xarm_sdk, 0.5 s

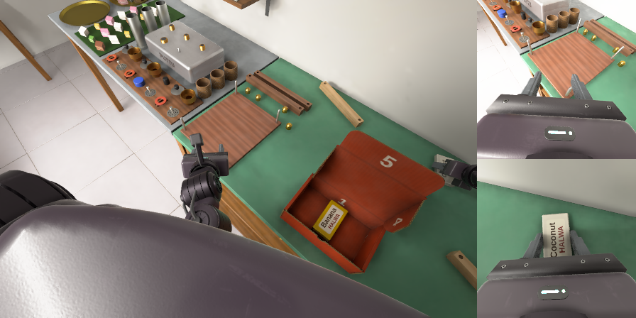R 683 -505 18, 64 -4 -77, -6 -100 0, 55. L 406 226 133, 76 35 -54, 42 -91 0, 60. Base. Camera 117 22 660, 47 18 -86, 36 -93 0
right.set_servo_cartesian([683.3, -505.3, 17.7, 179.8, -40.0, -3.5])
right.set_gripper_position(423)
left.set_servo_cartesian([405.6, 226.2, 133.4, -180.0, -57.0, 24.8])
left.set_gripper_position(465)
base.move(0.0, 0.0, 0.0)

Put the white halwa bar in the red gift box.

right.set_servo_cartesian([683.5, -505.6, 31.1, 179.8, -40.0, -3.5])
right.set_gripper_position(400)
left.set_servo_cartesian([405.7, 226.1, 133.3, -179.9, -57.0, 24.7])
base.move(0.0, 0.1, 0.0)
